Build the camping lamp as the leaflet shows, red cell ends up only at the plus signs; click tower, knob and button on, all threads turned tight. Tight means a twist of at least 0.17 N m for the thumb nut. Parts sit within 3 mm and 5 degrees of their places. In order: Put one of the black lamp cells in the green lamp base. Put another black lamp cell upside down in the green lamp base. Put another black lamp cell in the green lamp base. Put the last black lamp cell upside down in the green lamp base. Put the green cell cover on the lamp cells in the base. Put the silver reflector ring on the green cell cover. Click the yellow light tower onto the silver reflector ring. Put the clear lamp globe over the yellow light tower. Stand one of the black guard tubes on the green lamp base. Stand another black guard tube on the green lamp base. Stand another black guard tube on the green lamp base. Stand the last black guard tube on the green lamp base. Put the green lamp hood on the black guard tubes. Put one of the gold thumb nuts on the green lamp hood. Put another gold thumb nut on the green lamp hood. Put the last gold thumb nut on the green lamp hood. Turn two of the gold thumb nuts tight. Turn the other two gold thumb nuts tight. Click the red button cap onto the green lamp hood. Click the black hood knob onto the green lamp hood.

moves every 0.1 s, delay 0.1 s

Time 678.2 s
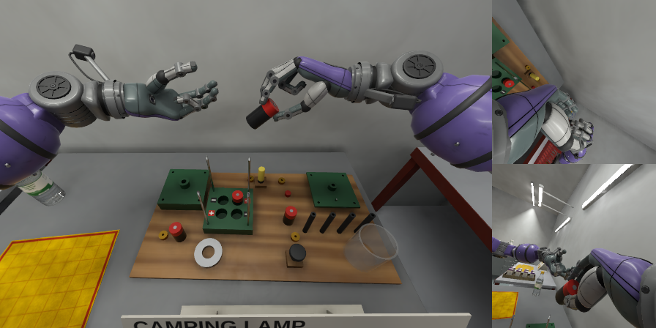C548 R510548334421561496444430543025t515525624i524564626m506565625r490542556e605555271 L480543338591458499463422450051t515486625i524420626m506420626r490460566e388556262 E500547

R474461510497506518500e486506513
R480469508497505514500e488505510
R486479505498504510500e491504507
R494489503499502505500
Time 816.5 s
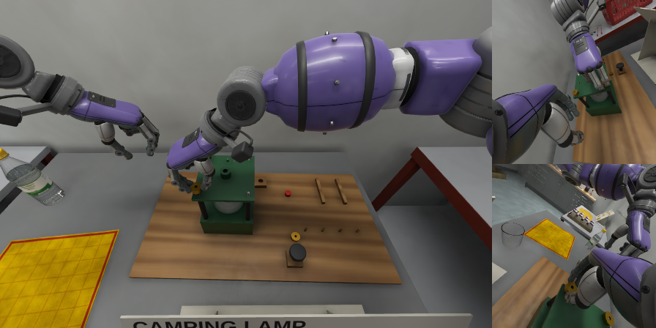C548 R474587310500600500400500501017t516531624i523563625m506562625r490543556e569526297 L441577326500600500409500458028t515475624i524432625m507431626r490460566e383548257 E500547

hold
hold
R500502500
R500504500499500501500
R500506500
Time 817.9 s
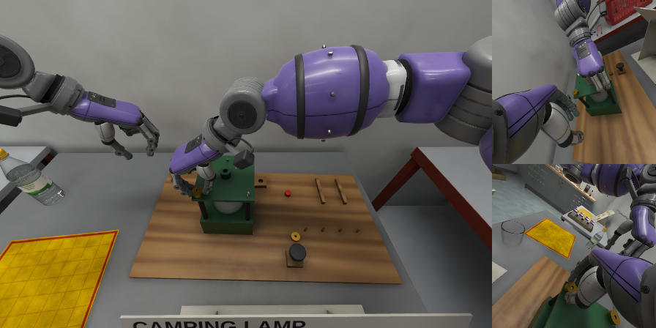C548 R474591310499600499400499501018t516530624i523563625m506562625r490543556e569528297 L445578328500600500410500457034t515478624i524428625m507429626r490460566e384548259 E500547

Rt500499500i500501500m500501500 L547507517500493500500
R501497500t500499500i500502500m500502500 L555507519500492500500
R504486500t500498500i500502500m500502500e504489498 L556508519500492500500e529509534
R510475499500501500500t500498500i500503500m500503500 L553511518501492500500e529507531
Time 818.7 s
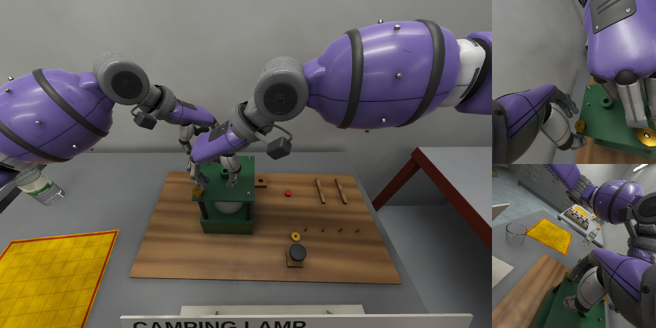C548 R492583308499600500401499511041t516519625i523575626m506575625r490542561e587523289 L474588338500600500417499444042t515481624i524425625m507424626r490460566e400556277 E500547

R563503493500510499500i500501500r500499504e554501461 L499512500
R563504493499510499500r500499504e552507456 L499505500
R559507493500510499500e545508455
R555515494500509499500e539512455
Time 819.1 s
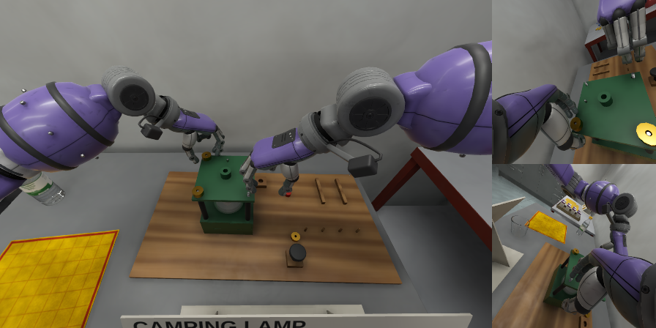C548 R517585305499600500403499525043t516517625i523576626m506576625r490540566e608524271 L474591338500600500417500444042t515481624i524425625m507424626r490460566e400558277 E500547

R546524495499507499500e528515463
R535531496499505499500e517515474
R523536498500504499500
R514538499500503500500
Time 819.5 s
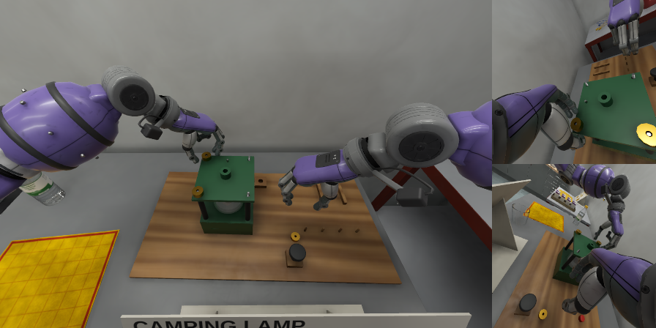C548 R533597304499600500406500534043t516517625i523576626m506576625r490540566e617531259 L474591338500600500417500444042t515481624i524425625m507424626r490460566e400558277 E500547

R507538499
R503535500
R501535500
R500535500e494509510
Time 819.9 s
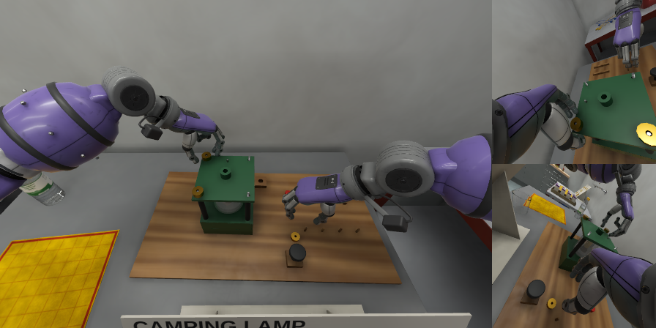C548 R535612303499600500406499535043t516517625i523576626m506576625r490540566e616537260 L474591338500600500417500444042t515481624i524425625m507424626r490460566e400558277 E500547

R500535500e494509510
R500535500
R500533500
R500528500
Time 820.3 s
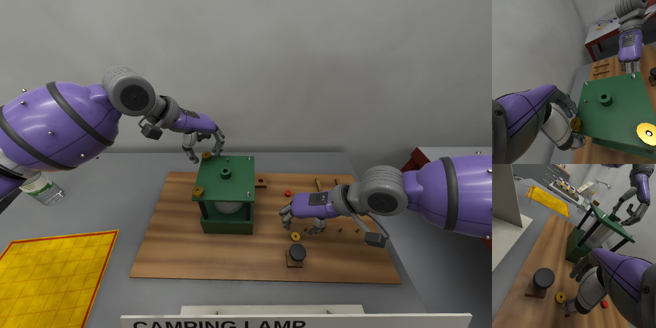C548 R535627303499600500406500535043t516517625i523576626m506576625r490540566e613542264 L474591338500600500417500444042t515481624i524425625m507424626r490460566e400558277 E500547

R500517500
R500507500
hold
hold
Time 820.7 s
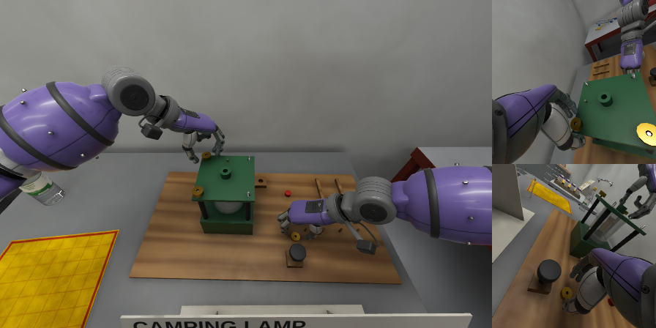C548 R535631303499600500406499535043t516517625i523576626m506576625r490540566e612544265 L474591338500600500417500444042t515481624i524425625m507424626r490460566e400558277 E500547

hold
R501505500t499506500i500495500m500495500
R501511500500500499500
R501514500t500506500i500494500m500495500
R500513500t500505500i500495500m500495500
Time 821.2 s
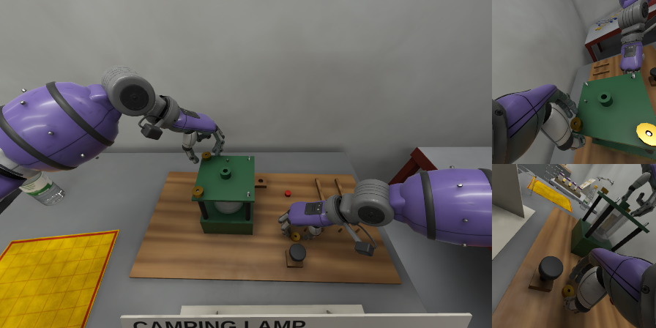C548 R535635303500600500406500535031t515524625i523570626m506570625r490540566e612546266 L474591338500600500417500444042t515481624i524425625m507424626r490460566e400558277 E500547

R500508500t500505500i500494500m500495500
Rt500505500i500494500m500495500
Rt500505500i500494500m500495500
Rt500505500i500494500m500495500
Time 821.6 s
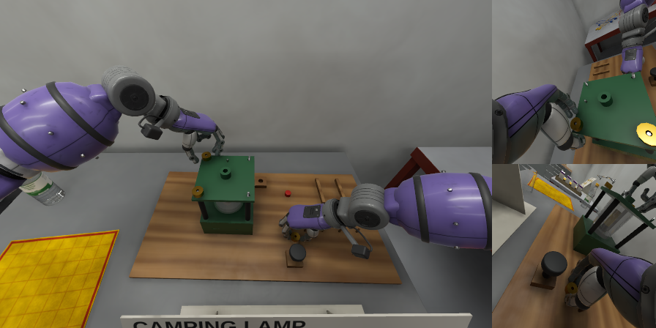C548 R535637303500600500406500535021t515528625i524563626m506565625r490540566e611547266 L474591338500600500417500444042t515481624i524425625m507424626r490460566e400558277 E500547

Rt500500499i500499500m500495500
Rt500505499i500497499m500499499
Rt501512497i499495498m500497498r500500498
Rt502518495i499492497m500495497r500500497
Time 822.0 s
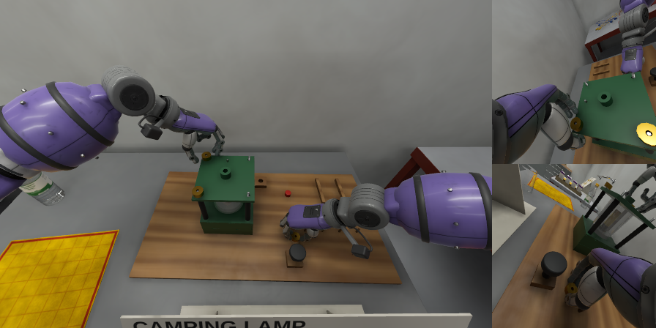C548 R535637303500600500406500535018t515529625i524562626m506563625r490540566e611547266 L474591338500600500417500444042t515481624i524425625m507424626r490460566e400558277 E500547

R500499500m500493497
R500495500m499492497r500500497
R500485500r500500497
R500473500i498492498
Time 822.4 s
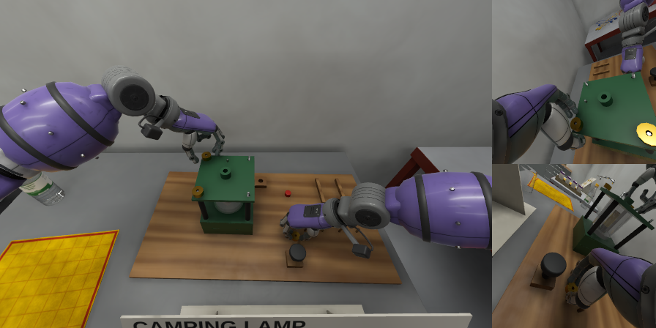C548 R535634303500600500406500535016t515531624i524561625m506563625r490541562e612546265 L474591338500600500417500444042t515481624i524425625m507424626r490460566e400558277 E500547

R500461501r500500497e508481492
R499452502e509476491
R494448506500501500500
R488451512500502500500t502517495i499490497m500492497r500501498
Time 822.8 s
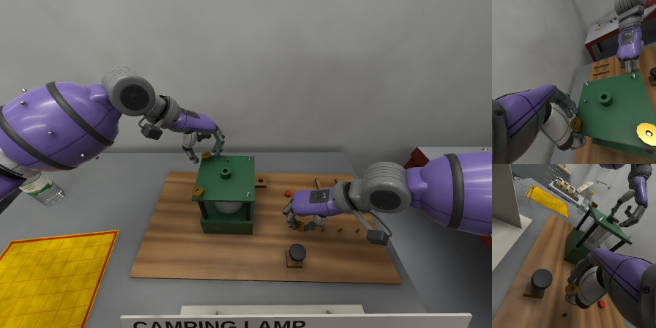C548 R534613305500600501407500536016t515531624i523561626m506563625r490541559e615537262 L474591338500600500417500444042t515481624i524425625m507424626r490460566e400558277 E500547

R480455520500503500500r500501498 L500500500
R473459527499504500500i499491497
R468465533499505500500r500501499e476481532
R466470535500505500500
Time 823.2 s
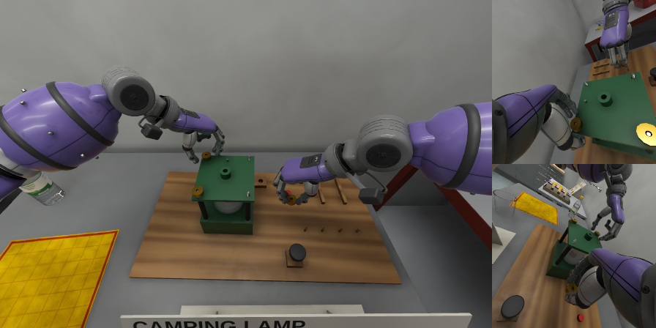C548 R524598315500600500409500541016t515531624i524561626m506563625r490542557e609530271 L474591338500600500417500444042t515481624i524425625m507424626r490460566e400557277 E500547

R464471537501505500500
R464473537500506500500
R464474536500506501500
R467478533501505501500
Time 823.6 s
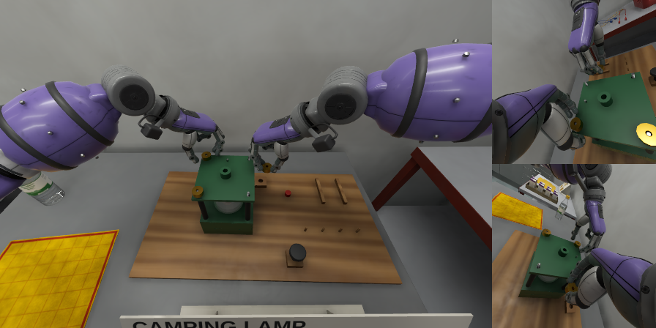C548 R509587330500600499412500548016t515531624i524561626m506563625r490542556e595525284 L474591338500600500417500444042t515481624i524425625m507424626r490460566e400557277 E500547

R477492524501503500500e475495516
R488508513501502500500e484501510
R496511505e494503504
hold
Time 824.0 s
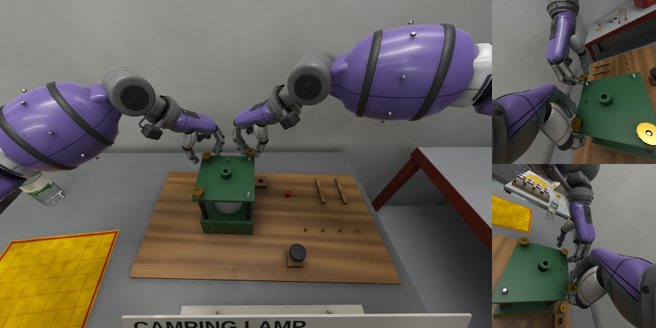C548 R503587337500600499414500551016t515531624i524561626m506563625r490542556e587525289 L474592338500600500417500444042t515481624i524425625m507424626r490460566e400558277 E500547

hold
hold
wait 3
R500502499499500501500
R500504498
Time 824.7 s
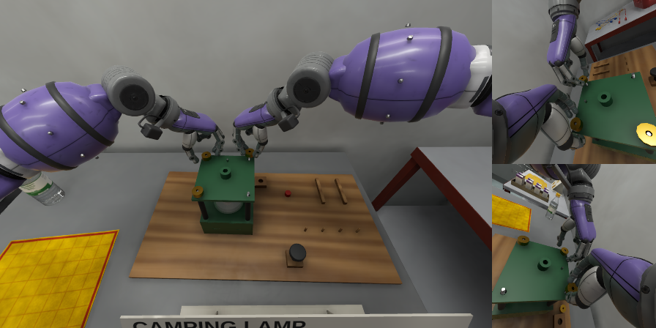C548 R502587337499600500414499551016t515531624i524561625m506563625r490542556e587525289 L474591338500600500417500444042t515481624i524425625m507424626r490460566e400557277 E500547

R500505499
R500506500500500501500
R500507500
R500507500
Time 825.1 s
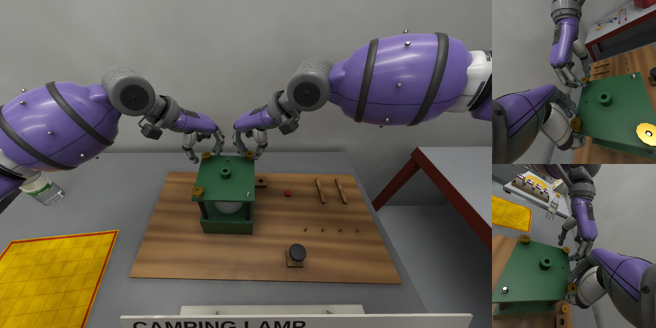C548 R502589337498600499414499551016t515531624i524561626m506563625r490542556e588527289 L474591338500600500417500444042t515481624i524425625m507424626r490460566e400558277 E500547

R500504500
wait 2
Rt501509498i499495499m500496499
Rt500501500i500500501m500499500
Rt500499500i500501500m500501500
Rt500499500i500502500m500502500
Rt500498499i500502499m500502499
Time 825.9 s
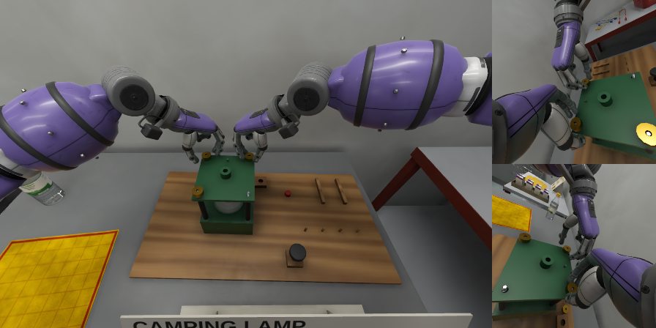C548 R502591337498600499414498551020t515529625i524562626m506564625r490542556e588527289 L474591338500600500417500444042t515481624i524425625m507424626r490460566e400558277 E500547

Rt500498500i500503500m500503500
Rt500492500i500509500m500508500r500499504
R500499500t500490500i500512500m500511500r500499505
Rm500508500r500499505
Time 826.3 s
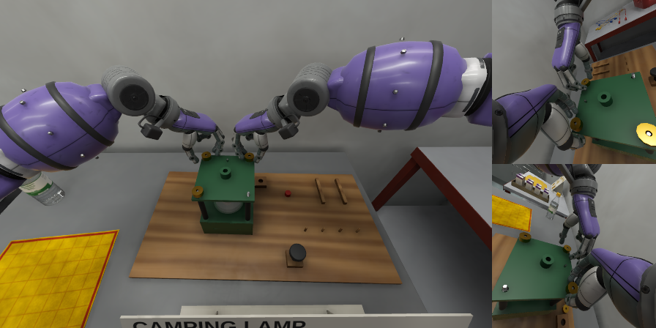C548 R502591337498600499414499551031t515524625i524569626m506570625r490542559e588527289 L474591338500600500417500444042t515481624i524425625m507424626r490460566e400558277 E500547

Rr500499505
Ri499501500r500499504
Rr500499503
Rr500500502
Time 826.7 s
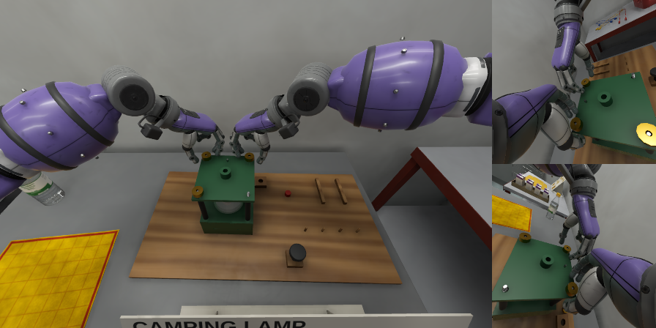C548 R502591337498600499414499551043t515518624i523576626m506576625r490540565e588527289 L474591338500600500417500444042t515481624i524425625m507424626r490460566e400557277 E500547

R500499500
R500491500
R500479500
R504469499
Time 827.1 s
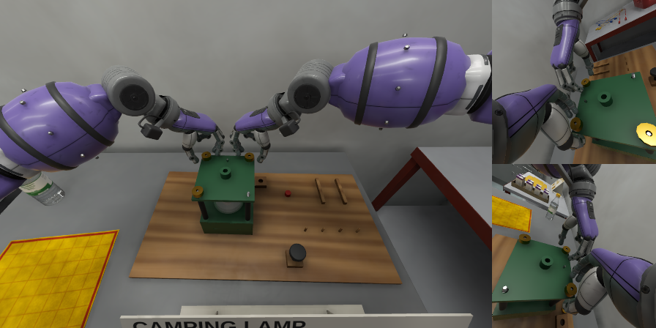C548 R502586337498600499414498551043t515518624i523575626m506576625r490540566e588525288 L474591338500600500417500444042t515481624i524425625m507424626r490460566e400557277 E500547

R512465495500499499500e511482491
R526472491500498499500e522487483
R543487486500496499500e534499475
R553500483500496500500e541507468
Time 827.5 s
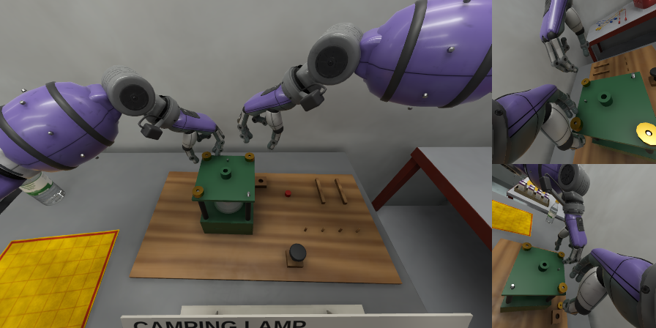C548 R516576332499600500412499547043t515518624i523575626m506576625r490540566e597521282 L474592338500600500417500444042t515481624i524425625m507424626r490460566e400557277 E500547

R555505481500496500500e540509464
R548504483500496499500
R537504487499497499500
R525503492499498499500
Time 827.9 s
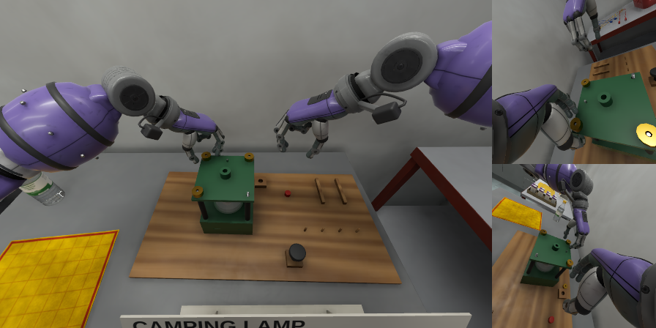C548 R533577326499600501410499544043t515518624i523575626m506576625r490540566e610525268 L474591338500600500417500444042t515481624i524425625m507424626r490460566e400558277 E500547

R511501497
hold
hold
hold
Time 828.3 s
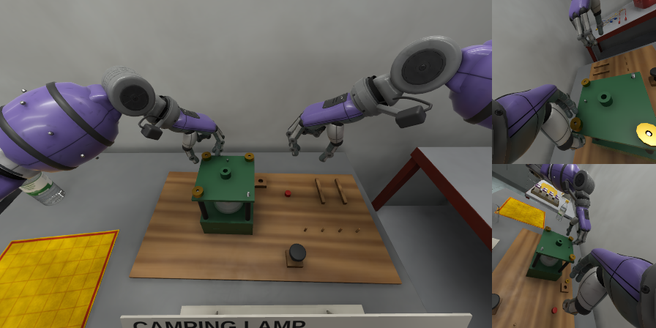C548 R535578325500600500410500543043t515518624i523575626m506576625r490540566e612526266 L474591338500600500417500444042t515481624i524425625m507424626r490460566e400558277 E500547

Rt500497501i499505501m500496498
Rt500488502i497515502m499480487
Rt500478501i495524500m499473471
Rt500476498i494523497m500475457
Rt501483497i495514496m501489467
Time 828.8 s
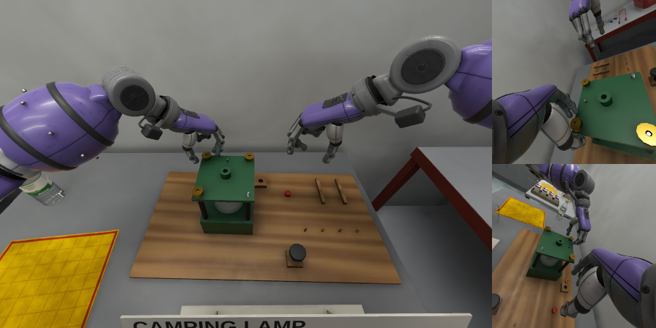C548 R535578326500600500410500543059t514500626i519596627m505551603r490540566e612526266 L474591338500600500417500444042t515481624i524425625m507424626r490460566e400558277 E500547

Ri498506498m501496481
Ri498502499m501499493
Ri499502499
Rt500502501i499497501
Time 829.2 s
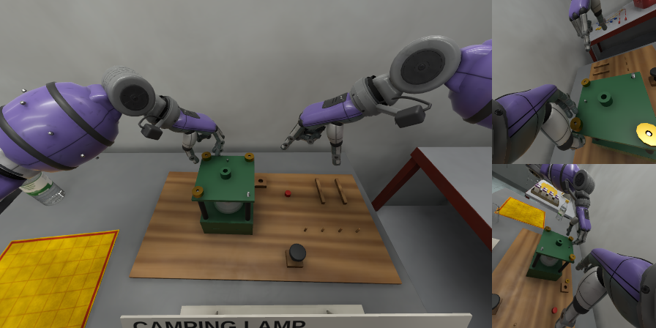C548 R535578326500600500410500543071t515488623i515605624m506544575r490540566e612526266 L474591338500600500417500444042t515481624i524425625m507424626r490460566e400558277 E500547

Rt500508501i500491501
Rt500511501i500486501
Rt500513500i500487500
Rt500509500i500488500
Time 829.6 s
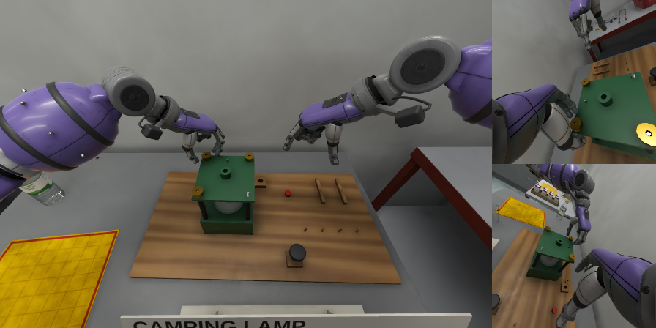C548 R535578326500600500410500543053t515499626i515591625m506543575r490540566e612526266 L474591338500600500417500444042t515481624i524425625m507424626r490460566e400558277 E500547

Ri500487500
Rt500503498i500488500
Rt500509500i500495500
Rt500513500i500497500
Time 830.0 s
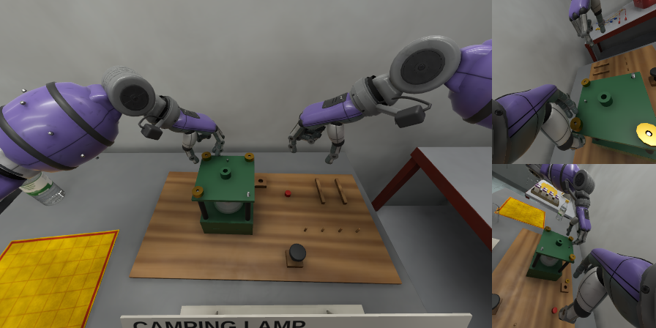C548 R535578326500600500410500543040t516505624i515578625m506543575r490540566e612526266 L474591338500600500417500444042t515481624i524425625m507424626r490460566e400558277 E500547

Rt500503500i500497500
Rt500505500i501491499m500500498r500500498
Rt500502500i500499500m500500499r500499500
Rt500504500i500502500r500500501
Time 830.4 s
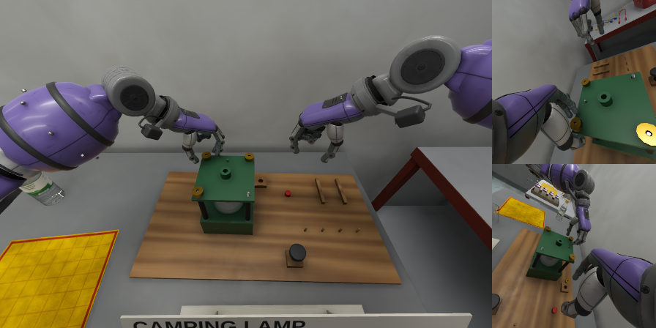C548 R535578326500600500410500543028t515515624i516572625m506543573r490540565e612526266 L474591338500600500417500444042t515481624i524425625m507424626r490460566e400558277 E500547

Rt500503500i499500500r500500501
Ri500502500m500500501
hold
hold
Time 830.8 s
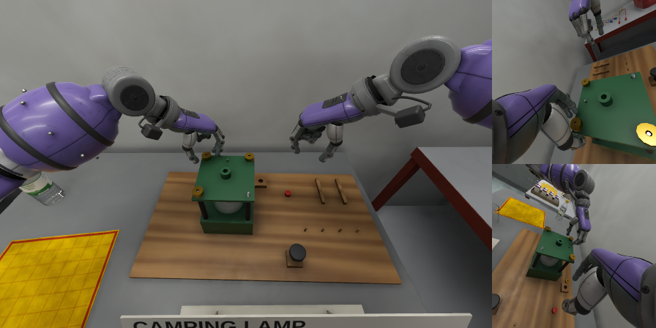C548 R535578326500600500410500543027t516518624i515576625m506543574r490540566e612526266 L474591338500600500417500444042t515481624i524425625m507424626r490460566e400558277 E500547

hold
R499502501500501501500
R493513509498509505500
R486525517495518509500
R480533523493524512500
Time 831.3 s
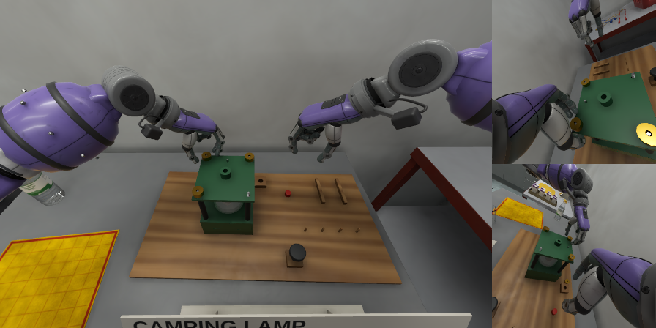C548 R532583329493600497416496554027t516518624i515576625m506543574r490540566e610528269 L474591338500600500417500444042t515481624i524425625m507424626r490460566e400558277 E500547

R477537525492527513500e486513518
R476539526492528514500e483512520
R476539526493529514500e483516519
R477540526493529514500
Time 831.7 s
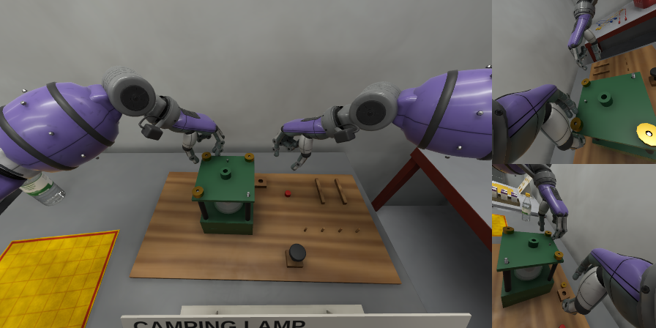C548 R523597338475596492440491580027t516518624i515576625m506543574r490540566e604534277 L474592338500600500417500444042t515481624i524425625m507424626r490460566e400558277 E500547

R477539525493529514500
R475540526492530515500
R476540525493529514500
R478540524494527513500
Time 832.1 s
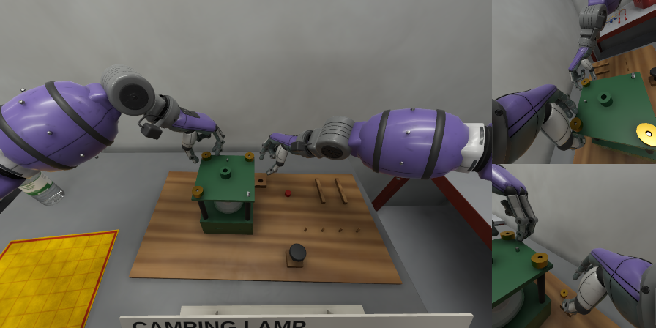C548 R512612348453588496479494597027t516518624i515576625m506543574r490540566e595551282 L474591338500600500417500444042t515481624i524425625m507424626r490460566e400557277 E500547

R479542521494526512500
R487538514496517508500
R494533507499509504500
R499519503
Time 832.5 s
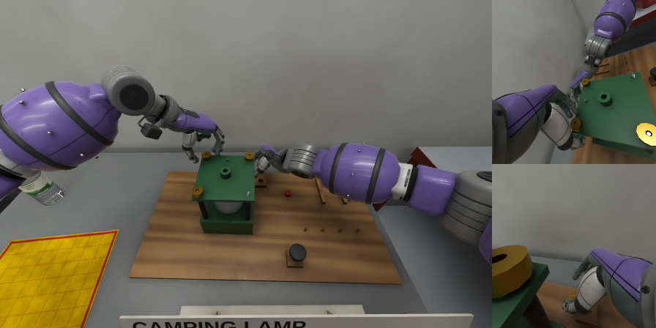C548 R505629356441581505508500600027t516518624i515576625m506543574r490540566e585568281 L474591338500600500417500444042t515481624i524425625m507424626r490460566e400557277 E500547

hold
hold
hold
hold
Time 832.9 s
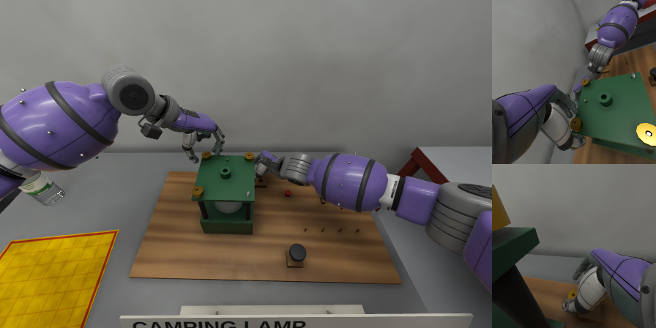C548 R505631356441581506509500600027t516518624i515576625m506543574r490540566e584570281 L474591338500600500417500444042t515481624i524425625m507424626r490460566e400557277 E500547

R500506500t500505500i500496500e498499501
R501511500e496502500
R501514500
R501514499t499504500i499496500
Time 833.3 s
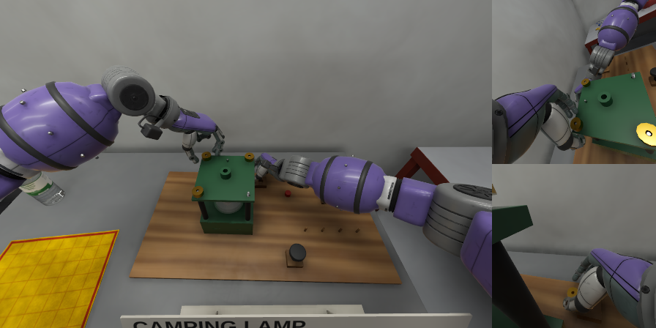C548 R505635356441581506509500600021t516522624i515572625m506543574r490540566e583571281 L474591338500600500417500444042t515481624i524425625m507424626r490460566e400558277 E500547

R501509500t499504500
Rt500504500i500496500
Rt499504500i500496500
Rt499505500i500496500
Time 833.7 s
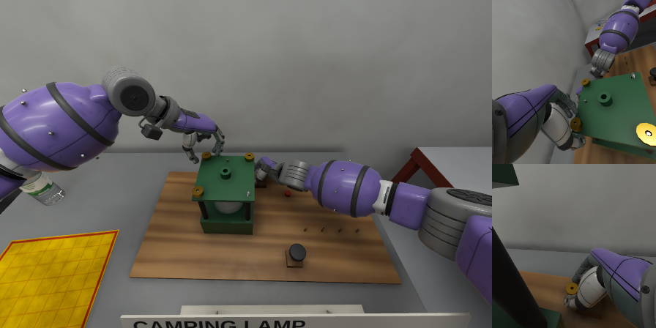C548 R505637356441581506509500600015t516526625i515568625m507543574r490540566e582573281 L474591338500600500417500444042t515481624i524425625m507424626r490460566e400558277 E500547

Rt499505500i500496500
Rt499505500i500496500
Rt499505499i500496500
Rt499504499i500498500
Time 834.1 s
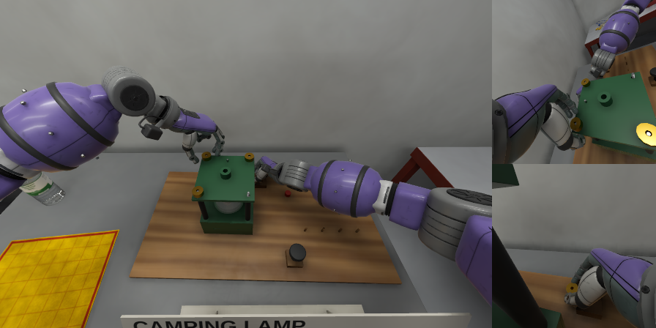C548 R505637356441581506509500600010t516529625i515565626m507543574r490540566e582573280 L474591338500600500417500444042t515481624i524425625m507424626r490460566e400558277 E500547

R500499500t500510497i502492497m500500498r500500498
R500496500t500513496i502488496m500500497r500500497
R500486501t500510497i501490497m500500497r500500497
R500474501t501507498i501493498m500500497r500500497
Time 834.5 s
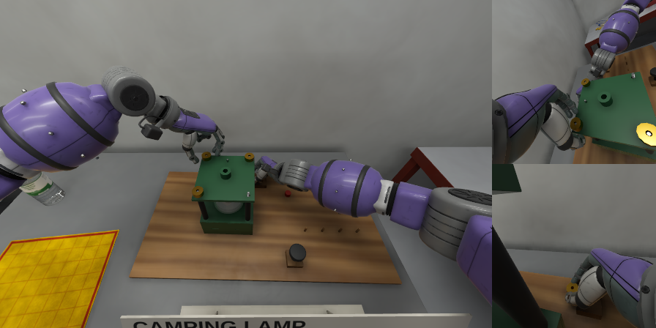C548 R505635356441581506510500600008t515531624i515564625m507544572r490540563e583572281 L474591338500600500417500444042t515481624i524425625m507424626r490460566e400558277 E500547

R500461500m500500497r500500497
R499453500m500500497r500500497e513473507
R500447500t501508498i501492498m500500497r500500497
R500448499t501510498i501491498m500500497r500501497
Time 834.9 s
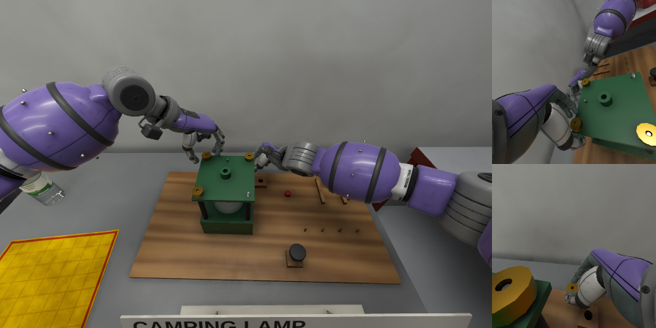C548 R505616357441581506510499600008t515531624i516564625m507544568r490540560e588562282 L474591338500600500417500444042t515481624i524425625m507424626r490460566e400558277 E500547

R500447497499498500500t501511497i501489497m500500497
R500446495499496500500t502513496i502487496m500500497r500501498e512467503
R499450486500491500500t502514495i502485495r500501498e514466500
R498454477500485500500t502516495i503484495m500501498
